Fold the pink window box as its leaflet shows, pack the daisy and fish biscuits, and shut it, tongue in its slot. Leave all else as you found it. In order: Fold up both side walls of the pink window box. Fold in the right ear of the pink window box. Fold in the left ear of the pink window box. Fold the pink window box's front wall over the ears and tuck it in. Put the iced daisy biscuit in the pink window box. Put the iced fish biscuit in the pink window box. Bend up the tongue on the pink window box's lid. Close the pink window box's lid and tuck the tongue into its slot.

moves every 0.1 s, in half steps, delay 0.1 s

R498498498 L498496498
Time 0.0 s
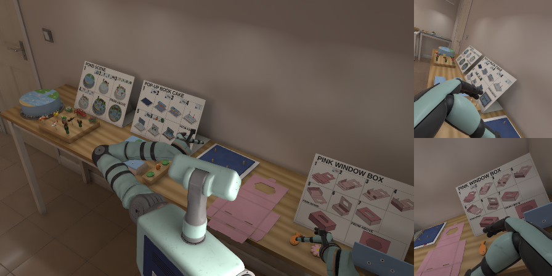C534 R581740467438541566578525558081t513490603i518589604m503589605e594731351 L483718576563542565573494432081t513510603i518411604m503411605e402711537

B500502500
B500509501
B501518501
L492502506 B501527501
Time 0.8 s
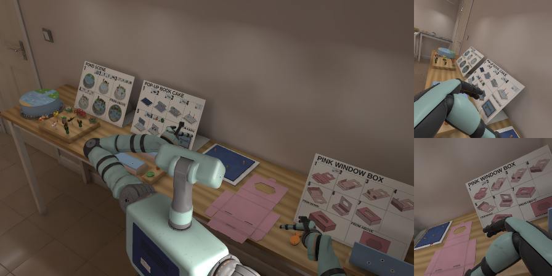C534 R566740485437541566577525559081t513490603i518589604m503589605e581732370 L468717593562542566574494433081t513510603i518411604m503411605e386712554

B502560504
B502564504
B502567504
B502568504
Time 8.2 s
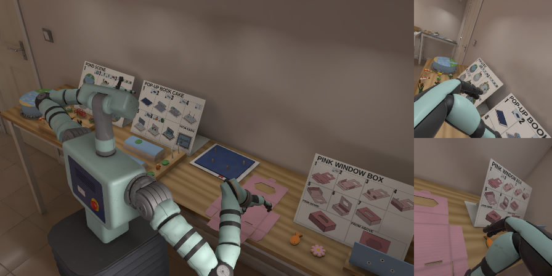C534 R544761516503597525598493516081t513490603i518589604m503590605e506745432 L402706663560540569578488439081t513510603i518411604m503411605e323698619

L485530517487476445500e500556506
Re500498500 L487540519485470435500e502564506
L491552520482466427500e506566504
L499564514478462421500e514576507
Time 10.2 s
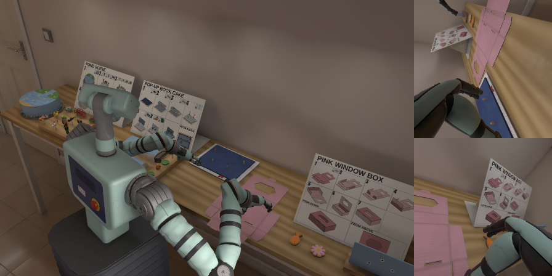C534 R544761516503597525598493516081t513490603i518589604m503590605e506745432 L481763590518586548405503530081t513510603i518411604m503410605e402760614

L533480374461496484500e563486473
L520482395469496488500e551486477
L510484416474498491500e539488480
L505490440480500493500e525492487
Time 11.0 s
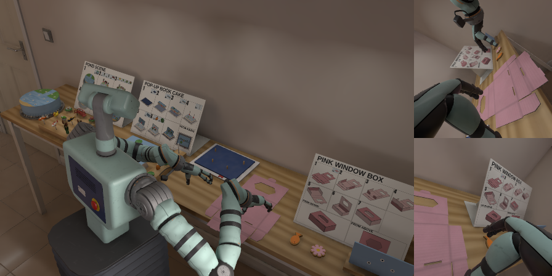C534 R544761516503597525598493516081t513490603i518589604m503590605e506745432 L490759556528594519405524520081t513510603i518411604m503410605e416756606

hold
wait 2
L494496502
hold
hold
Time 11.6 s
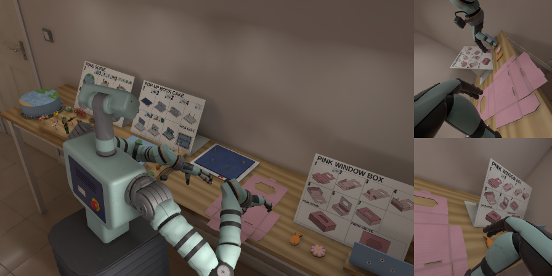C534 R544761516503597525598493516081t513490603i518589604m503590605e506745432 L489759556528594519405524520081t513510603i518411604m503410605e416757606

hold
Lm500501500
Li498500500m500516499
L496496500i497500500m500537488
Li496500500m501547468
Li497500500m502536463
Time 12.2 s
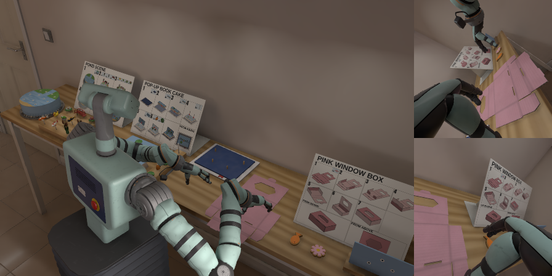C534 R544761516503597525598493516081t513490603i518589604m503590605e506745432 L489759556528594519405524520068t513510603i515411604m504447593e416757607

Lm501516473
Li499500500m501504488
Lm500501494
Lm500500496
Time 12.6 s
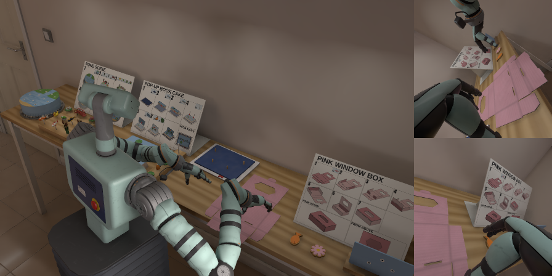C534 R544761516503597525598493516081t513490603i518589604m503590605e506745432 L489759556528594519405524520061t513511603i513411604m505463565e416757606

Rm500498500
Ri498500500m500484499
Ri497500500m500463488
Ri496500500m501453468
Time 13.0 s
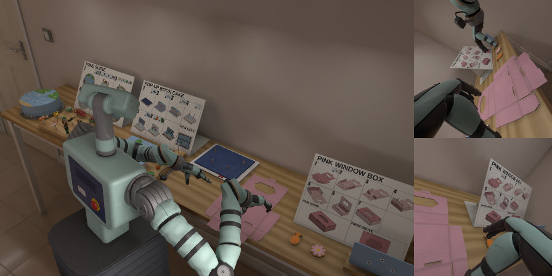C534 R544761516503597525598493516078t513490603i516589604m503571603e506745432 L489759556528594519405524520061t513511603i513411604m505463563e416757606

Ri497500500m502464463
Rm501484473
Ri499500500m501496488
Rm500499495
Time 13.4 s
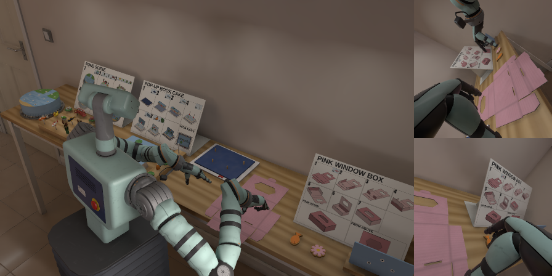C534 R544761516503597525598493516061t513489603i513589604m505537567e506745432 L489759556528594519405524520061t513511603i513411604m505463563e416757606

Ri500499500m500500496 Li500501500
R508512500502512504500t500505501i500495501 L516512501502506502500t500495501i500505501
R526534499507528512500 L544538502506514504500
R536546500511538517500t500508500i500492498 L558552503508518506500t500492500i500508498
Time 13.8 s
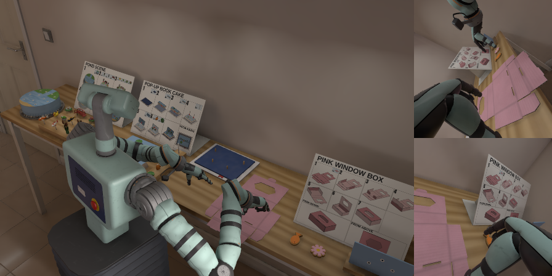C534 R547764516501596527600497506055t513493604i513585605m505537563e506747434 L494763556527594520406522526055t513507604i513415605m505463563e417755607

R534546502511542517500t500507497i500492495 L558552505508520506500t500493497i500508495
R528544505509542517500t500509492i500489488 L548548507508522504500t500491492i500511488
R520540507509542517500t500511487i500492490 L536544508506522504500t500489487i500508490
R513534511509530513500t500506492i500497494 L525542511504516504500t500494492i500503494
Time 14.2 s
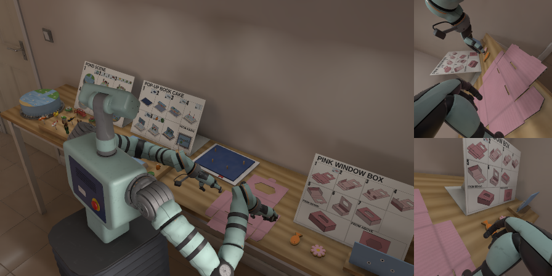C534 R554775517498594535596512474037t513505597i513571595m505537563e507753441 L505775558525594522410515541037t513495597i513429595m505463563e421751608

R509532515506514508500t499504494i499498497 L517538513504508502500t499496494i499502497
R507532514502504506500t500501501i500497499 L513534513502502502500t500498501i500503499
R507530514502500504500t500509500i501490497m500500498 L511532513t500491500i501510497m500500497
R507526514502500504500t500501499i500501500m501500500 L509530511500500502500t500499499i500499500m501500500
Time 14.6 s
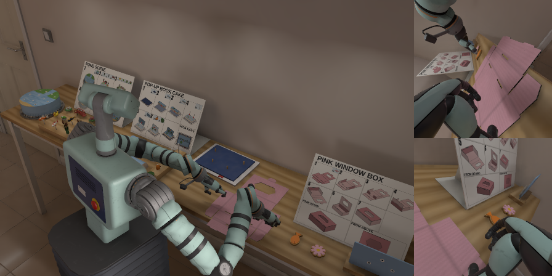C534 R557783521495592538593518469029t513510594i513567592m505537562e506757446 L509783561524595522411512544029t513490594i513433592m505463562e421752607

R503524514502500504500t500506497i500497499m500500499 L508526508502500502500t500495497i500503499m500500499
R499516512502500502500t499497498i499505500m500500501 L504518506t500503498i500495500m500500501
Rt500497499 Li500497500
L496498500500500500500
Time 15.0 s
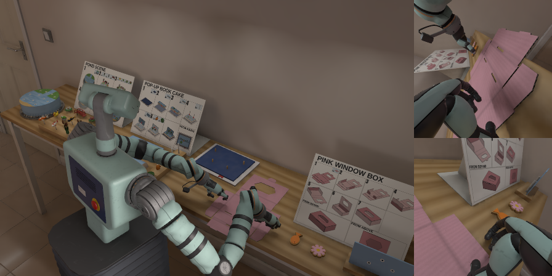C534 R557787523493592539593521469029t513511591i513568591m505537562e506759448 L511788562523595523411511544029t513489591i513432591m505463562e421752606

L496496500
hold
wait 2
R496492500
hold
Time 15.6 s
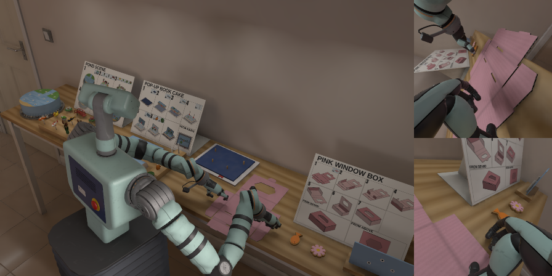C534 R557787523493592539593521469031t513509591i513569591m505537563e506758448 L510788562523595523411511544031t513490591i513431592m505463562e421752606

hold
hold
R498510502498498496500 L498508502
R500522504497498490500 L496518504
R500526502495500488500 L496520506
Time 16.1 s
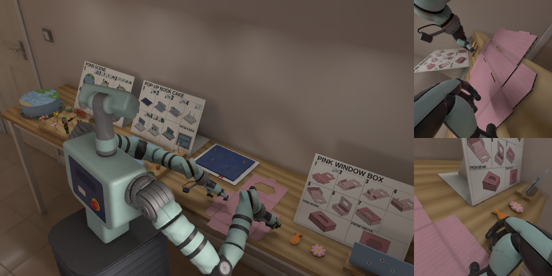C534 R557788523494592538593519469031t513509591i513569591m505537563e506759448 L510789562523595523411511544031t513490591i513431592m505463562e421753606

R500524502497500488500 L496518506
R498514502498498492500 L496510502
L496502500
hold
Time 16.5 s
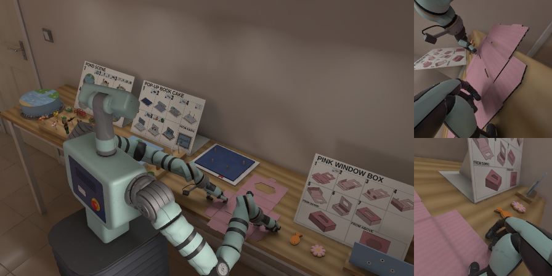C534 R558793524500593536595511470031t513509591i513569591m505537563e503761448 L510793563523595523411511544031t513490591i513431592m505463562e419754606

Lt499501500
hold
R498498500 L498500500
R498502500 L498502500
L498502502
Lt501501500
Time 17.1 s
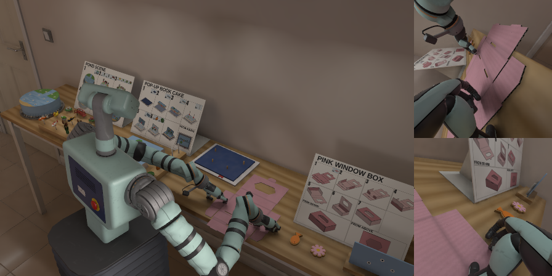C534 R558794524501593536595511470031t513509591i513569591m505537563e503761448 L510793563523595523411511544031t512490591i513431592m505463562e419754606

hold
hold
R492496506503502512500 L504500496
R485492509507502520500 L510500493t502501500
R485494511505500516500i500500501 L512500493
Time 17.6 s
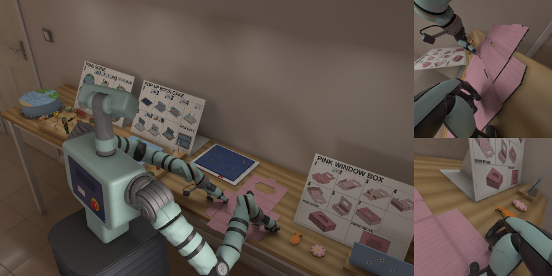C534 R556793525494592538593518470031t513509591i513569591m505537563e504761449 L511793562522595523411510544032t512491591i513431592m505463562e421754605

R487496509 L508500492
R488498507i500500501 L506500494
R488498507 L506500494500500500500
R492496506i500496501 L504498492504500508500t503498499
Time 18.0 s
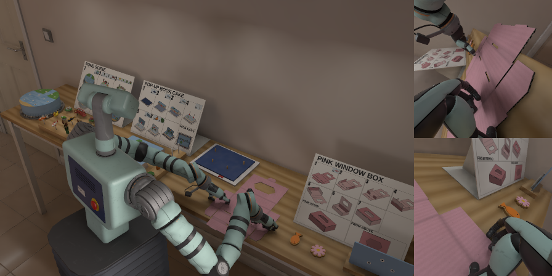C534 R554792526492592538593521469034t513509591i512575591m505537563e504761450 L513793561522595523411510544034t512493591i513431592m505463562e422753603

R494494504 L503496490507500514500t503497499
R496492502i501492501 L505494490509500517500t503496499
R494490502i501490500 L504492492509500517500t502495499
R492488504i502488499 L502492494507500514500t501495498
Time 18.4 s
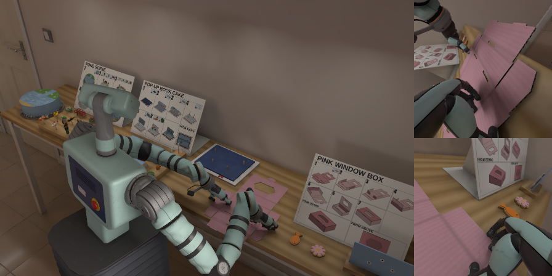C534 R554791526492592538593521469035t513509591i512577593m505537563e504761450 L513793561510595530410496544034t514494592i513431591m505463562e428750601

R492488506i502486498 L500490496505498512500t500494497
R490486507i502485498 L502486494503498510500
R490484507i503484497 L504484492502500506500t499494497
R487486509i503482497 L505482490500500500500
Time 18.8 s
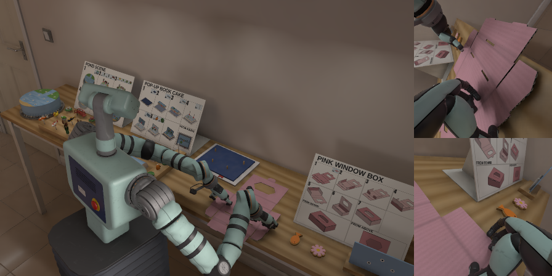C534 R554789526492592538593521469035t513509591i512577593m505537563e505761450 L513792561503595533411488544033t514493592i513430592m505463562e431747599

R485488509i503481496 L507480490498500496500t499493496
R483488509i503480495 L509482490
R483490511i504479495 L509484490t500493495
Ri504478495 Lt500492495
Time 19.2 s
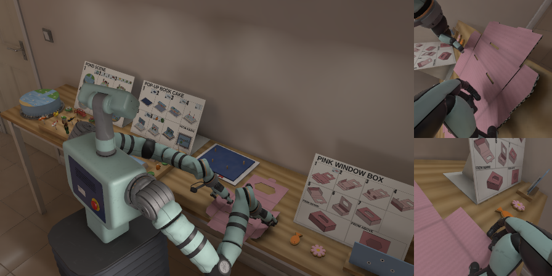C534 R553786527493592538593520469034t513509591i512575591m505537563e506760451 L514788560504595532411489544033t512492592i513430592m505463562e432746599

R492504508i503479495 L502496496498498496500
R508518496i502480496 L487508509489498477500t501493495e462524532
R523532485i501483498 L473516523482500463500t501494495e425548552
R521530487i500496502 L475520521485500471500t501499498e436542533
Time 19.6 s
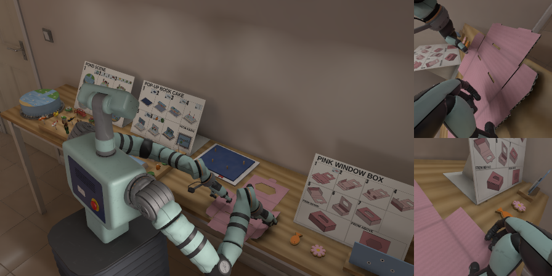C534 R556789525491592538593521470024t513509591i515555586m505537563e505760450 L512790562518595526410505544025t513484589i513430592m505463562e424751605

R509516490i498510504 L483518511t500506501e467522510
R500508494i498514505 L490510501t500507502
Ri498514503
Ri498511502
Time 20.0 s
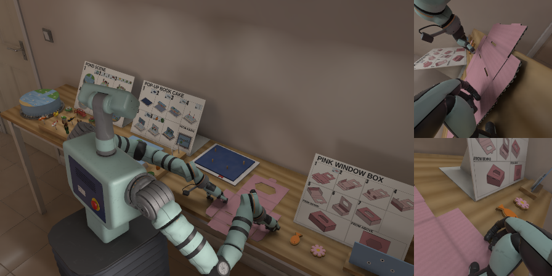C534 R558792524491592538593521470030t513509591i513567591m505537563e505760449 L510793563523595523411511544030t513489591i513430592m505463562e420754606

Ri499506500
Ri500500499
L498496502
Ri500498500
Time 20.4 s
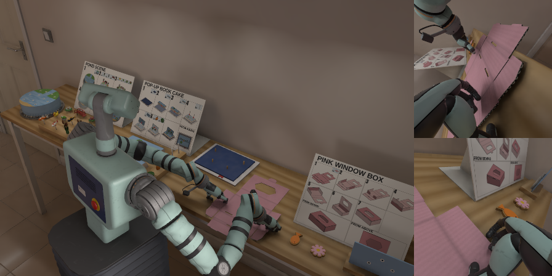C534 R558792524491592539593521470032t513509591i513570591m505537563e505760449 L510793563523595523411511544031t513490591i513430592m505463562e420754606

L498496502
hold
Ri500499500
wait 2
R492496504500500498500 L507498490
R486498507 L515500483502500500500
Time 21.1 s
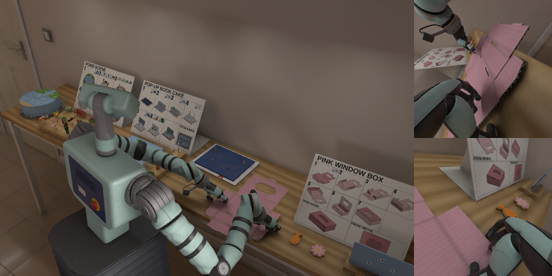C534 R558792524491592539593521470031t513509591i513569591m505537563e505760449 L511793563522595523411511543031t513490591i513430592m505463562e420754606

R486498507 L515498485
R485494509500500498500 L511494489
R483486511498500492500 L511486491502500506500
R485476509497500488500 L508480492505500512500
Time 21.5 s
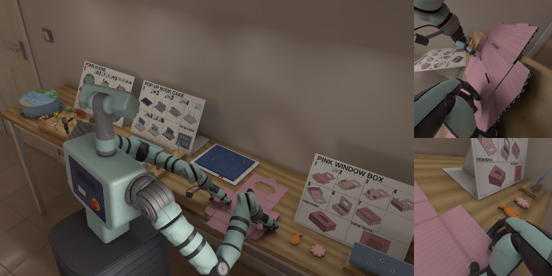C534 R555791526495592538594518470032t513509591i513571591m505537563e504762450 L514792560520595525410508544031t513491591i513431592m505463562e425752602

R490482505497500490500i500498500 L504484494t499500500
R494492502 L500492496502500504500
Ri501496500
Ri501495499
